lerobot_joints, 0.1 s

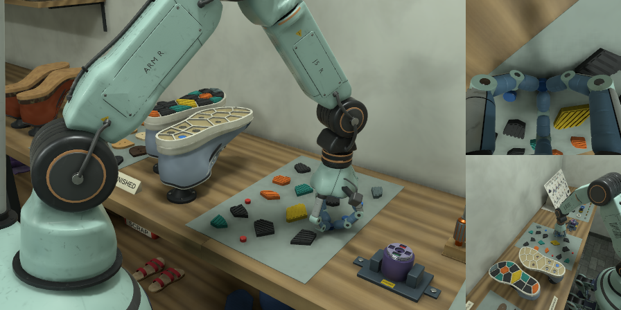R joints 21 28 107 7 35 -146, 417 -169 5, -1 0 -100, -50 87 1, 12, tips 0 -15 132, 11 6 132, -12 7 132. Torso joints 184. Base. Camera -301 -620 542, 63 66 -41, 72 -70 0
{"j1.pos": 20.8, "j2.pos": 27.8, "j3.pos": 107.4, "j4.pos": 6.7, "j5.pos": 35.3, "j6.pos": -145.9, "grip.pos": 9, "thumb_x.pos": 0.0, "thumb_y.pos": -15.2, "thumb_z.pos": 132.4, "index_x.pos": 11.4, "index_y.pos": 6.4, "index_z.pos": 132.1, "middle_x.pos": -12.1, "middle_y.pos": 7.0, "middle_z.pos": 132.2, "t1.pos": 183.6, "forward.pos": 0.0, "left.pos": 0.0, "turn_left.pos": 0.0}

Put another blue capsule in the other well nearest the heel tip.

{"j1.pos": 20.8, "j2.pos": 25.8, "j3.pos": 107.9, "j4.pos": 6.4, "j5.pos": 36.8, "j6.pos": -145.5, "grip.pos": 0, "thumb_x.pos": 0.0, "thumb_y.pos": -10.2, "thumb_z.pos": 129.4, "index_x.pos": 5.4, "index_y.pos": 3.4, "index_z.pos": 128.2, "middle_x.pos": -6.1, "middle_y.pos": 3.0, "middle_z.pos": 128.2, "t1.pos": 183.6, "forward.pos": -0.2, "left.pos": 0.2, "turn_left.pos": 0.0}
